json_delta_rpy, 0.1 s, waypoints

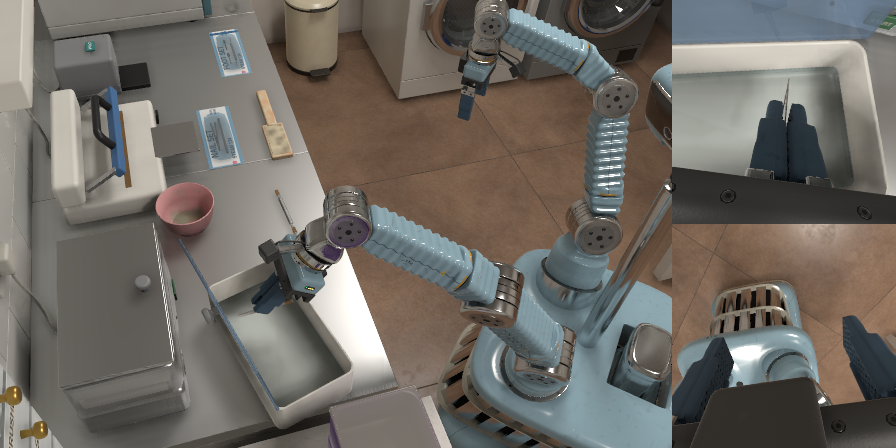R 425 -202 922, 0 0 -100, 0 -100 0, 94. L 517 552 989, 44 43 -79, 72 -70 2, 6. Camera 140 1034 1891, 30 -58 -76, -88 -48 2

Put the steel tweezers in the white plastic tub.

{"right": {"position": {"x": 0.0, "y": -0.6, "z": -0.1}, "rotation": {"roll": 0.0, "pitch": -0.1, "yaw": 0.0}}, "left": {"position": {"x": -14.9, "y": 2.4, "z": -35.4}, "rotation": {"roll": -2.8, "pitch": 3.9, "yaw": 3.8}, "grip": 0.00}}
